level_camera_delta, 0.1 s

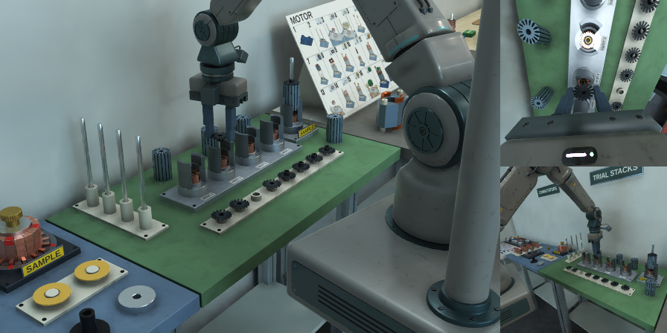R -70 517 1262, 0 100 0, 90 0 -44, 38. Camera 1407, -1 43 90, 100 1 0

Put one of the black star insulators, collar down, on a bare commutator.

R500503500500500500495
